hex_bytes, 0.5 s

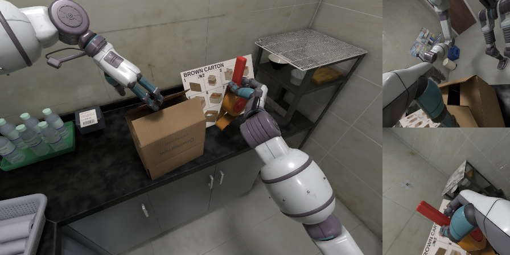R 169 384 601, -54 11 84, 84 9 53, 16, tips 23 40 153, 32 76 155, 6 76 153. L -172 364 488, 17 95 26, -88 2 48, 119, tips 22 14 151, 30 -130 153, 6 -131 154. Base. Head 6 46. Camera 702, 0 72 70, 100 0 0

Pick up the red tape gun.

B9789BA7782B8F3B99FD9800800800800800800800800800800800800800800800000800800800800800800800800800800800800800800
